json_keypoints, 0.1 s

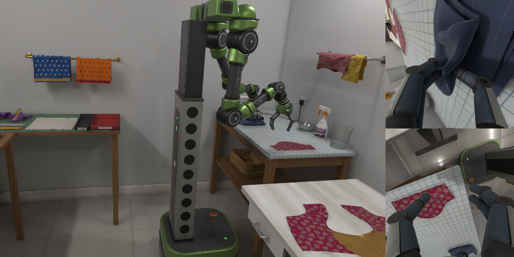R 410 -146 1003, -5 0 -100, -97 24 5, 75, tips 0 -47 145, 12 45 146, -12 45 147. L 541 458 895, 2 -69 -72, -2 72 -69, 0, tips 0 6 141, 12 -11 145, -12 -10 145. Base. Camera -485 -1635 1478, 23 93 -30, 97 -22 6
{"right": {"points": [416.0, -146.0, 1123.2, 455.6, -157.7, 1001.0, 363.9, -135.2, 1005.7], "thumb": [0.0, -46.8, 145.5], "index": [11.5, 44.8, 146.5], "middle": [-11.5, 44.8, 146.7]}, "left": {"points": [539.1, 541.3, 981.0, 541.2, 465.4, 887.6, 541.6, 451.0, 901.5], "thumb": [0.0, 6.2, 141.3], "index": [11.5, -10.5, 144.8], "middle": [-11.5, -10.3, 145.1]}, "base": [0.0, 0.0, 0.000]}

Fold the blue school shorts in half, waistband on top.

{"right": {"points": [415.9, -146.4, 1123.1, 455.9, -158.0, 1000.9, 363.6, -135.4, 1005.7], "thumb": [0.0, -47.1, 145.4], "index": [11.5, 45.3, 146.5], "middle": [-11.5, 45.3, 146.7]}, "left": {"points": [539.6, 544.9, 974.7, 541.5, 467.5, 882.5, 542.0, 453.3, 896.6], "thumb": [0.0, -13.9, 129.2], "index": [11.5, 8.8, 135.3], "middle": [-11.5, 8.8, 136.2]}, "base": [0.0, -0.1, 0.000]}
